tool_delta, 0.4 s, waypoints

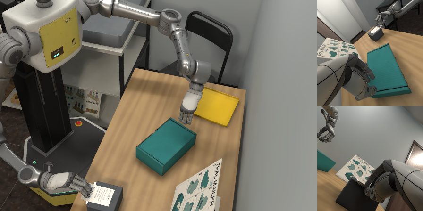R -221 1297 773, 79 57 -20, 55 -82 -14, 1, tips 18 44 133, 24 61 135, 7 62 135, -11 62 131. L 181 1219 1113, 2 100 6, 37 -7 93, 17, tips 16 -34 134, 25 -67 135, 6 -67 135, -11 -67 131. Base. Camera 2137, 4 72 70, 100 -5 0

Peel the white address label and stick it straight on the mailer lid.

R500499501500500500499t501511495i499495497m500496498r500497500 L500500500500500500501t499500500i500500500m500500500r500500500 B500500500
